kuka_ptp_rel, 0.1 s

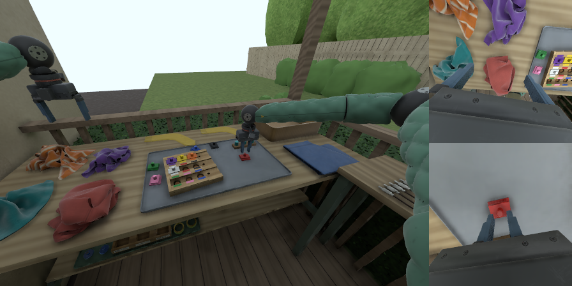R joints 109 51 -117 105 -81 76 48, 765 -288 860, 0 0 -100, -5 100 0, 27. L joints 116 63 -98 99 104 -103 36, 739 450 1107, 0 0 -100, 0 -100 0, 110. Torso joints 531. Camera 145 -14 1315, 84 -13 -53, -16 -99 0

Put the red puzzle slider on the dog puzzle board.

; hold
